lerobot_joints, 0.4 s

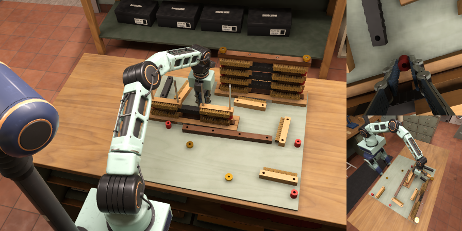R joints -9 69 -32 60 35 60 -20, 675 -66 874, 0 0 -100, -5 -100 0, 21. Torso joints 429. Base. Camera -403 -382 2131, 60 26 -76, 27 -96 -11
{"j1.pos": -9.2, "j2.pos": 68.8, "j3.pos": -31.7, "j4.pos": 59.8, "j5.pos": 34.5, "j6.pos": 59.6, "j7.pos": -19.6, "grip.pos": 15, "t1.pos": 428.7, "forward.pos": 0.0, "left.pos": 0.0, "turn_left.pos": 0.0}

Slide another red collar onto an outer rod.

{"j1.pos": -9.9, "j2.pos": 60.6, "j3.pos": -36.3, "j4.pos": 61.9, "j5.pos": 34.0, "j6.pos": 67.3, "j7.pos": -4.4, "grip.pos": 0, "t1.pos": 428.7, "forward.pos": -0.1, "left.pos": 0.1, "turn_left.pos": 0.0}
